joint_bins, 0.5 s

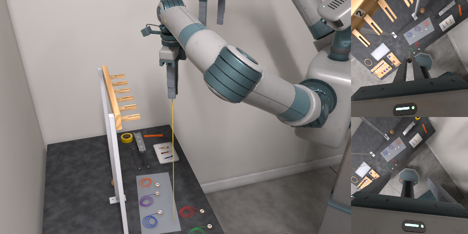R joints 141 3 -106 70 -38 98 -117, 520 57 789, 0 0 -100, 0 -100 0, 128. L joints -19 123 40 108 125 -96 58, 458 413 668, -1 0 -100, 36 -93 0, 19. Torso joints 852. Camera -90 1198 1177, 48 -70 -53, -83 -56 0

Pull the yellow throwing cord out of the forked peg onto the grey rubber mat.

128 128 128 129 128 127 129 255 133 138 133 109 138 114 120 22 93
